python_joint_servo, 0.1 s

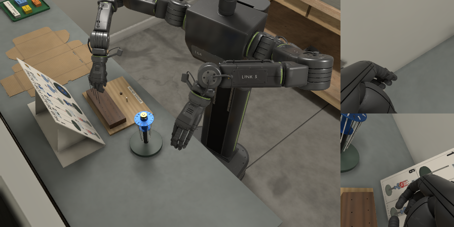R joints 112 85 -119 121 82 -50 11, 446 -317 171, -6 -2 -100, 89 46 -6, 5, tips 14 27 91, 15 53 92, 5 37 62, -8 34 55, -18 33 50. L joints 130 43 -116 107 85 -67 64, 546 158 347, 0 0 -100, -100 0 0, 81, tips 13 10 103, 18 -89 104, 3 -90 105, -11 -90 102, -24 -88 86. Torso joints 785. Base. Camera 1061 493 1155, -52 -39 -76, -60 80 0
right.servo_j([1.955, 1.487, -2.078, 2.118, 1.438, -0.872, 0.190])
right.gripper.move(0.005)
right.move_thumb(0.014, 0.027, 0.091)
right.move_index(0.015, 0.053, 0.092)
right.move_middle(0.005, 0.037, 0.062)
right.move_ring(-0.008, 0.034, 0.055)
right.move_little(-0.018, 0.033, 0.050)
left.servo_j([2.273, 0.749, -2.018, 1.865, 1.488, -1.169, 1.125])
left.gripper.move(0.081)
left.move_thumb(0.013, 0.010, 0.103)
left.move_index(0.018, -0.089, 0.104)
left.move_middle(0.003, -0.090, 0.105)
left.move_ring(-0.011, -0.090, 0.102)
left.move_little(-0.024, -0.088, 0.086)
torso.move(0.785)
base.move(0.000, 0.000, 0.000)

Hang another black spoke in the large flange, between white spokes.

right.servo_j([1.918, 1.533, -2.061, 1.925, 1.866, -0.877, -0.576])
right.move_index(0.015, 0.052, 0.092)
right.move_little(-0.018, 0.032, 0.050)
left.servo_j([2.272, 0.748, -2.018, 1.864, 1.488, -1.169, 1.124])
